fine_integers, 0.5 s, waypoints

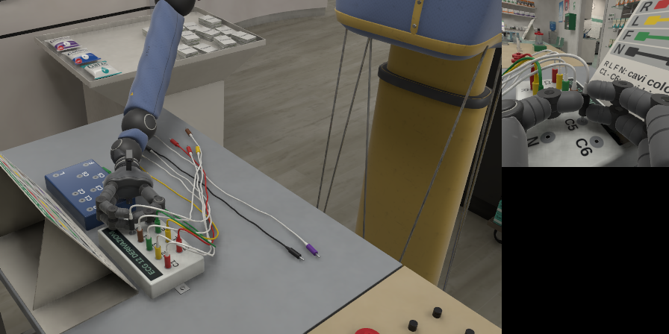R 816 -203 76, 59 81 -3, 81 -58 4, 3, tips 0 -14 158, 15 11 160, -15 12 160. Base. Camera 1382 607 836, -64 -55 -54, -67 75 3
81593,-20338,7594,-16780,-9033,-16581,292,0,-1396,15834,1517,1101,15981,-1517,1190,16000,0,0,0

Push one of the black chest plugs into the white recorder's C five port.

81593,-20352,7078,-16775,-9032,-16585,0,0,-687,15445,1517,580,15674,-1517,567,15703,-2,6,-1
